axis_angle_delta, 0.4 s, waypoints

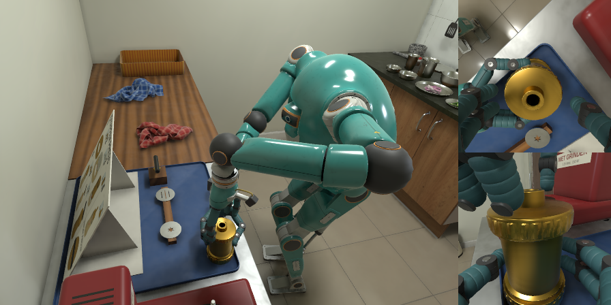R 415 426 57, 13 98 -16, 99 -13 1, 57, tips 0 -39 145, 12 35 147, -12 35 146. L 415 435 135, -1 0 -100, 52 85 -1, 82, tips 0 50 146, 12 -49 146, -12 -49 147. Camera 463 943 737, -8 -80 -59, -100 5 7

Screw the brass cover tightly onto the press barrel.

right position: 0.0 -0.1 0.0; gripper: 4.1; thumb: 0.0 2.6 -0.6; index: 0.0 -2.2 -0.5; middle: 0.0 -2.1 -0.5
left position: 0.0 0.0 -1.4; rotation: 0.02 0.01 1.00 49.9; gripper: 8.2; thumb: 0.0 0.1 0.0; index: 0.0 0.0 0.0; middle: 0.0 0.0 0.0
